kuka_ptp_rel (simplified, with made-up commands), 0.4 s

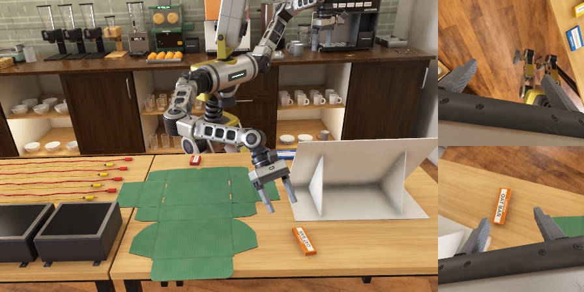R joints 76 52 -78 74 -126 55 -137, 655 -393 109, 65 -16 -74, -23 -97 0, 75. L joints 6 137 19 97 141 -103 19, 314 344 410, 0 0 -100, 0 -100 0, 110. Torso joints 363. Base. Camera 1100 -1042 702, -66 60 -46, 69 72 -4

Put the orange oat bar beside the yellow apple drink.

R: PTP_REL {A1 -0.92, A2 -7.35, A3 -0.50, A4 -11.09, A5 0.27, A6 -3.80, A7 -2.49}
